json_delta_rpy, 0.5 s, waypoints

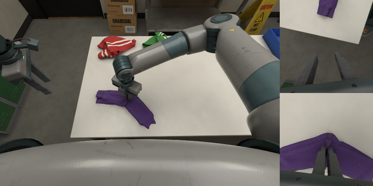R 416 60 816, 0 0 -100, -49 -87 0, 7. L 385 378 999, 0 0 -100, -93 -37 0, 50. Base. Head 0 63. Camera 117 3 1459, 45 0 -89, 0 -100 0

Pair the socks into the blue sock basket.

{"right": {"position": {"x": -4.8, "y": 1.4, "z": 63.1}, "rotation": {"roll": -0.1, "pitch": 0.1, "yaw": -0.1}}, "left": {"position": {"x": 0.1, "y": 0.1, "z": -0.1}}, "base": {"forward": 0.1, "left": 0.0, "turn_left": 0.0}}
